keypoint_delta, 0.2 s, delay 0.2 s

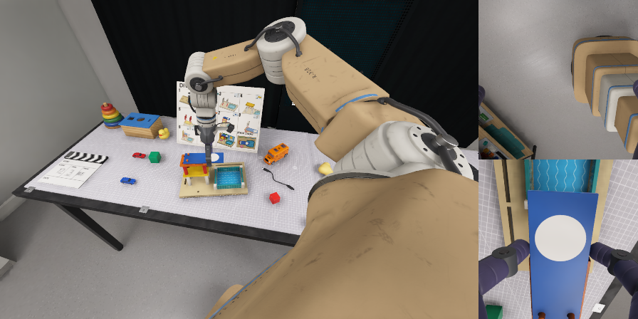R -107 472 486, -4 100 -1, 8 -1 -100, 51, tips 0 -33 146, 0 35 146. L -522 240 -107, 0 100 0, 64 0 77, 126, tips 0 75 146, 0 -74 147. Base. Head -50 45. Camera 1375, 0 71 71, 100 0 0

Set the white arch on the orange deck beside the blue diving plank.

R500499500499501510501501491t500494500i500505500 L500500500 B500500500 E501500
